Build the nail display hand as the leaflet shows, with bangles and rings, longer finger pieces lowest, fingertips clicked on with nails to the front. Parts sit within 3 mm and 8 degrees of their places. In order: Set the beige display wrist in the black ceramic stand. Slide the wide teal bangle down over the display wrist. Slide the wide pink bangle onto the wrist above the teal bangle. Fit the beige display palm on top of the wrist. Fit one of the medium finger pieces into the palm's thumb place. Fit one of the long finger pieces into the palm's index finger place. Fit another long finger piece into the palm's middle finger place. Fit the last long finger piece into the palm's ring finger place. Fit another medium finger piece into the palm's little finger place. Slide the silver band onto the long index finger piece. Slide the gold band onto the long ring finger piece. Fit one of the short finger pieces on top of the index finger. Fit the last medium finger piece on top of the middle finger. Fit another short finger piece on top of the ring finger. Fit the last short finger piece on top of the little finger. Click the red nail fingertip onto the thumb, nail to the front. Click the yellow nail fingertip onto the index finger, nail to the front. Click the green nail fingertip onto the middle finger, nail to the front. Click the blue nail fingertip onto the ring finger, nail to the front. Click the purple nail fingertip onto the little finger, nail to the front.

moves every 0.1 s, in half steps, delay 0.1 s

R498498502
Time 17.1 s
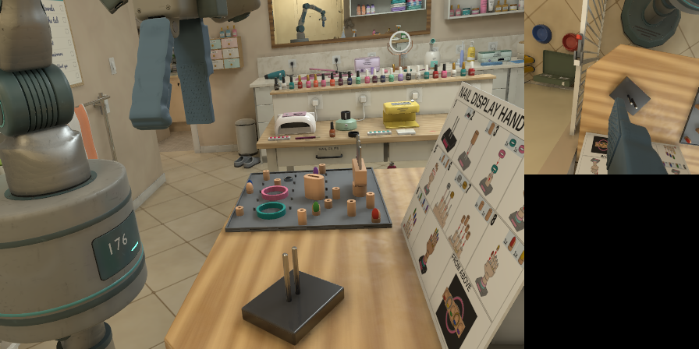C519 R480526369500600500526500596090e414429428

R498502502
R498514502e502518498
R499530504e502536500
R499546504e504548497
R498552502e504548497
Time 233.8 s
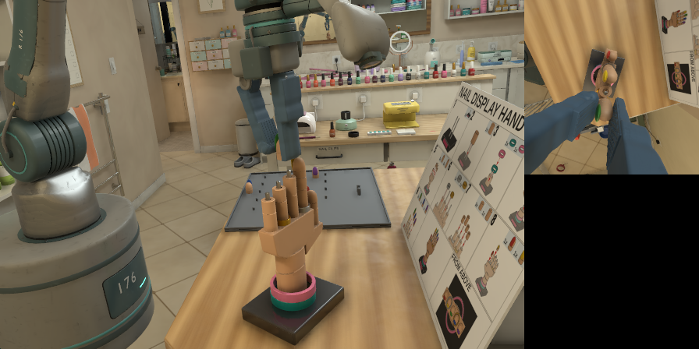C519 R505544386506600495575492434017e422452433

R498496502
hold
hold
hold
R499498504
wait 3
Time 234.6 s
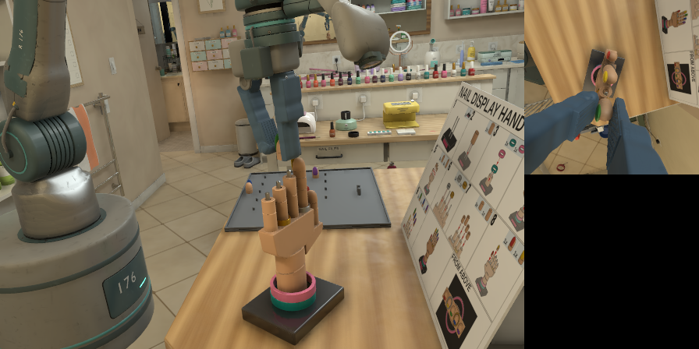C519 R505544386506600495575492434017e422452433

R503506508
R508514513
R506520511
R501520506
R498516502502500500500
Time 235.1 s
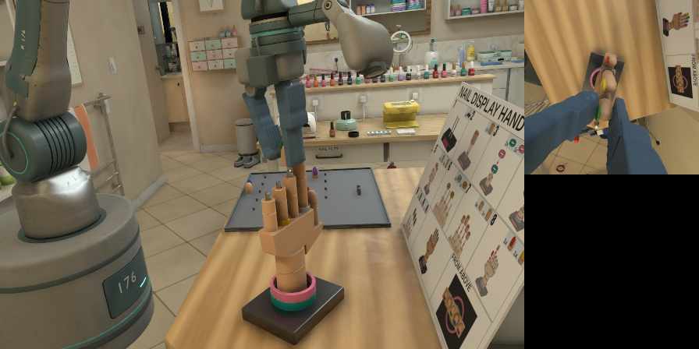C519 R507547388506600494575492434017e423453434

R498512502
R498508500
R496508503
R498510502
R498512502
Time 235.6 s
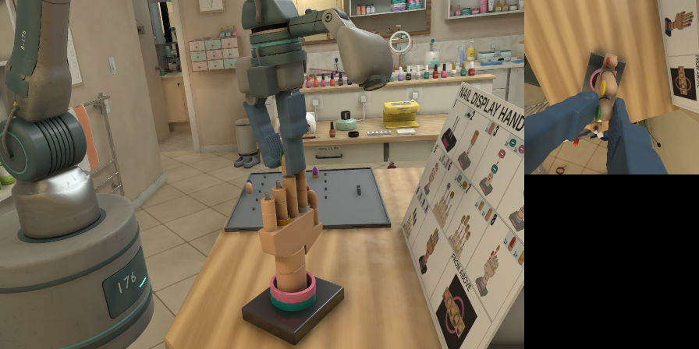C519 R507549388506600495575493434017e424453433

R498514502
R498516502
hold
R496508503
hold
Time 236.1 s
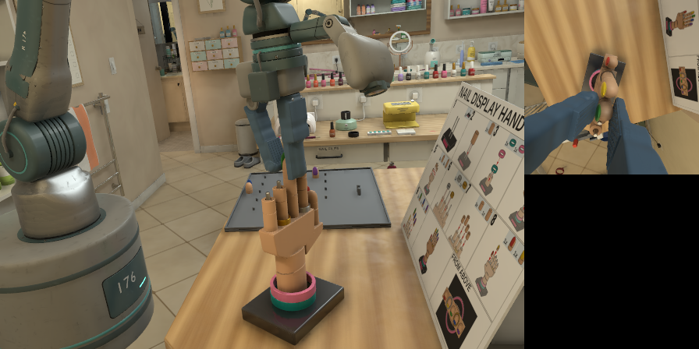C519 R507551388506600495575492434017e425454433

hold
R496502503
R496496503
R498490502
R498486502
R498486502
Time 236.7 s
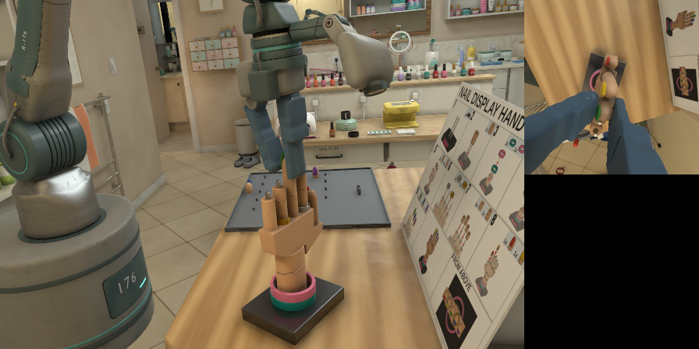C519 R507550388506600495575493434017e424454433

hold
hold
hold
R498502500
R498506500
hold
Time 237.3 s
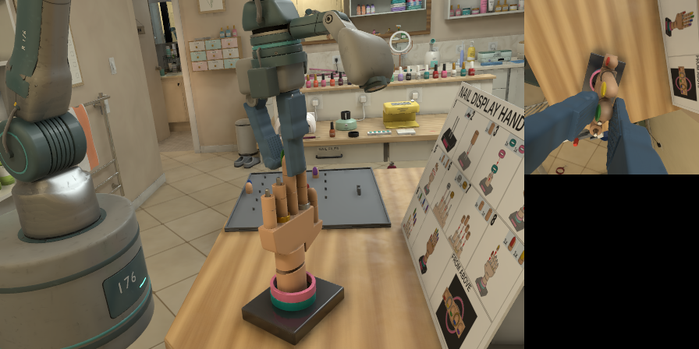C519 R507550388506600495575493434017e424453433

R498498502500500500510
R496496503500500500508
hold
hold
R498498502
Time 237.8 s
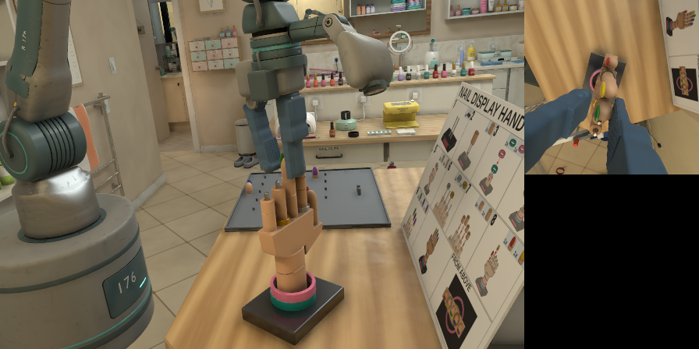C519 R507551388506600495575493434025e424453433

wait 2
R500496502
R500488500
R500460500
R497434508498496500500
R490434544498486500500
R483454583498472502504
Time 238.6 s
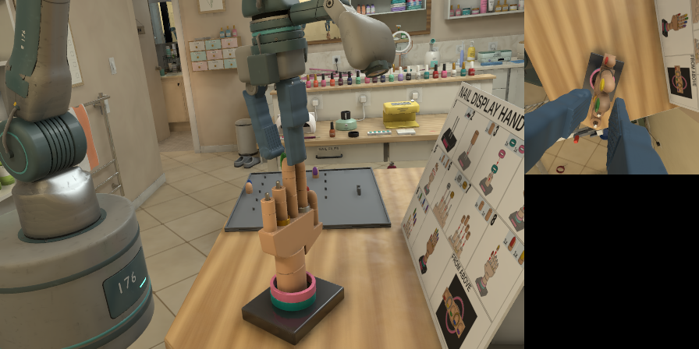C519 R507544388506600495576493435025e423453434

R477482608499464504500
R478502616501458504500
R478516616501456504500
R476522616501452504500
R476528614501450504500
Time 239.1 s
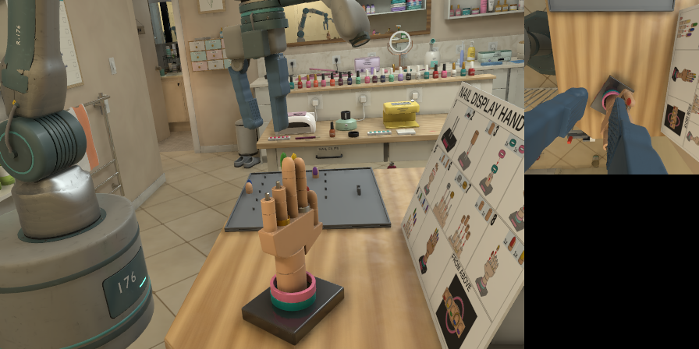C519 R502540413505600495592494461029e413448444

R475530612503446504500
R477534612503444504500
R477538612503444504500
R477540610502444502500
R477542608503442504500
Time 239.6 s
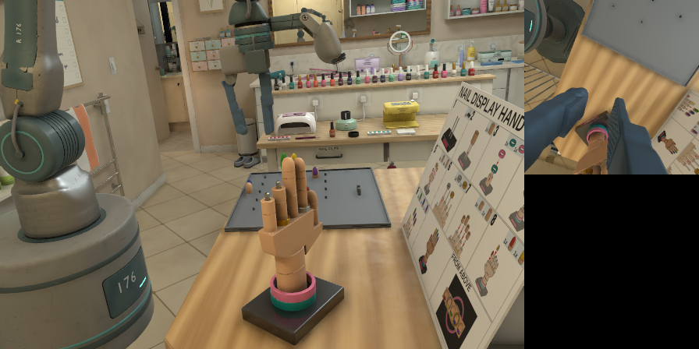C519 R497548441503600496600497508029e408446451

R475544609503442504500
R477548608503442504500
R478548606502442502500
R478550606502444502500
R478554604503446504500
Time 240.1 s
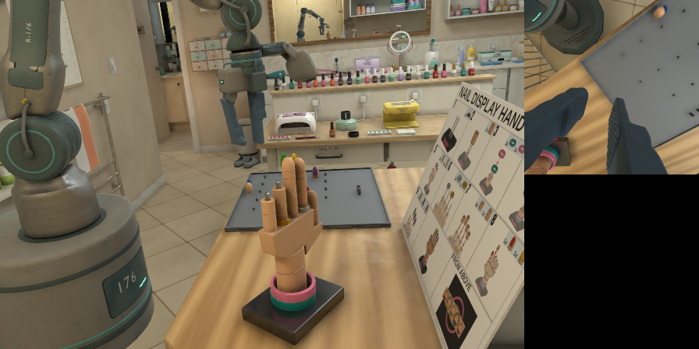C519 R492560469502600497583500556029e410447457

R478558602505448503500
R478560602504450501500
R478560600504452501500
R479562598502456502500
R480564592502460502500
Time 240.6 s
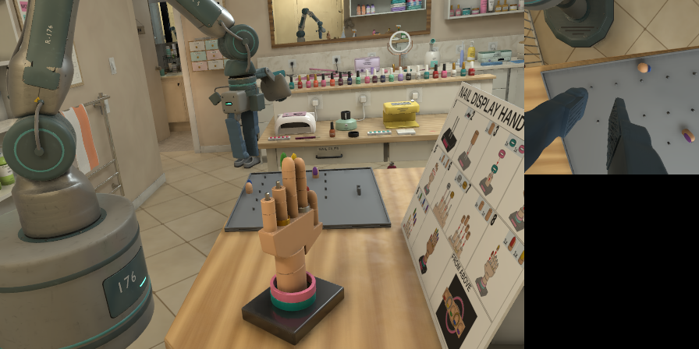C519 R486575495501600498550501587029e418450467

R483560579504468501500
R487548562504478501500
R491528536504488499500
hold
hold
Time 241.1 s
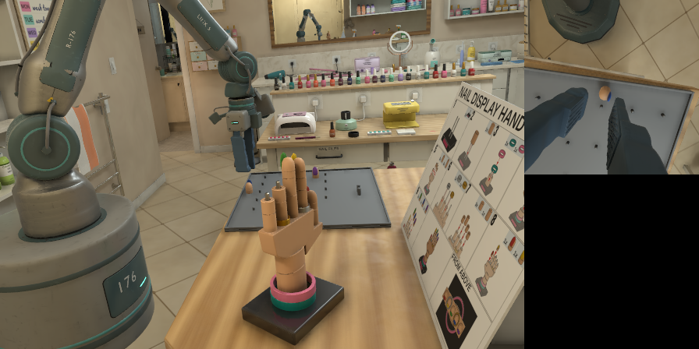C519 R483588513500600499526501596029e426456478

hold
hold
hold
hold
R499498496
hold
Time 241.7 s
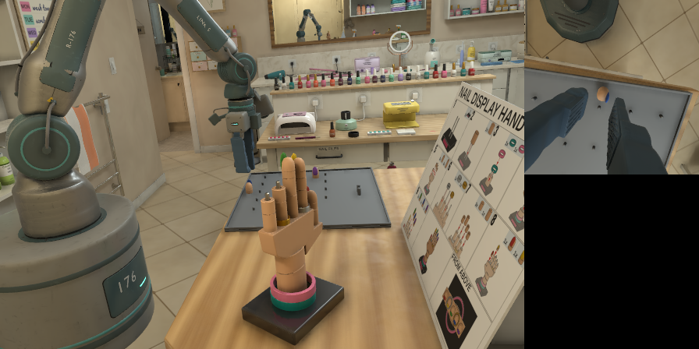C519 R483588513500600500526500597029e427456478

R498498498
hold
hold
R500512498
R500528498
R500542498
